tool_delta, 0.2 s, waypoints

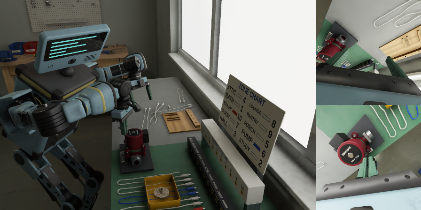R -170 566 1010, 0 100 0, -33 0 -94, 4. L -103 539 1296, 24 94 -25, 71 0 70, 110. Base. Camera 737, -1 40 92, 100 4 0

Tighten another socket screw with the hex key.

R501501500500500442496 L500500500 B500501500
